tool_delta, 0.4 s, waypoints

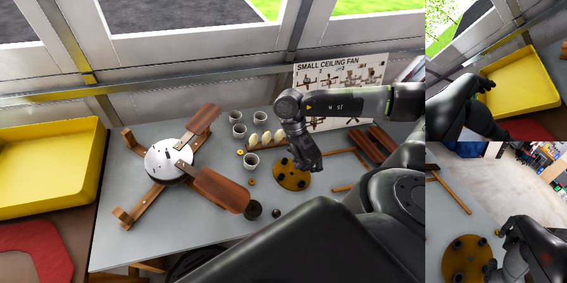R 294 536 326, 9 100 4, 52 -1 -86, 27, tips 16 18 107, 16 77 108, 6 44 74, -10 40 66, -21 39 59. L -522 322 161, 0 100 0, 47 0 -88, 96, tips 15 12 123, 21 -106 124, 4 -106 125, -13 -107 122, -28 -104 102. Base. Head -28 52. Camera 648, 0 79 61, 100 0 0

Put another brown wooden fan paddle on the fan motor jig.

R605554531505500448501t500500500i499501500m500500500r500500500l500500500 L499499501500500500500 B500501500 E501500
